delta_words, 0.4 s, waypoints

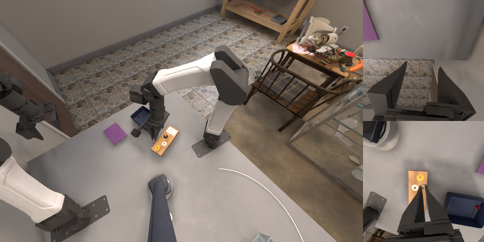R -118 554 258, -7 96 -26, -95 2 31, 9. L -537 521 263, 3 100 -3, -87 2 -49, 75. Camera 631, 0 85 53, 100 0 0

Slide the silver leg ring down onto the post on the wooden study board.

R right 8 down 14 near 9 ccw 1 close 4
